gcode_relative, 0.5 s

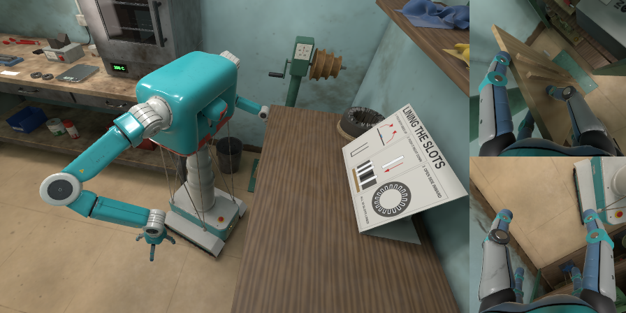R 125 -473 668, -24 0 -97, 84 49 -21, 126, tips 0 -73 123, 72 0 123, 0 72 123, -72 0 123. L 277 539 576, 52 15 -84, 28 -96 0, 3, tips 0 5 122, 75 0 122, 0 -12 122, -84 0 118. Base. Camera 597 -695 1605, -33 62 -71, 87 49 3

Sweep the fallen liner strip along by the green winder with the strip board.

T1 G91 G1 X0.2 Y1.8 Z-0.4
T2 G91 G1 X38.8 Y-26.3 Z0.4 A0.1 B0.1 C-5.2 S0.0
T2 M100 (middle) 0.0 -1.1 1.0
M100 (base) 10.1 -1.0 5.4
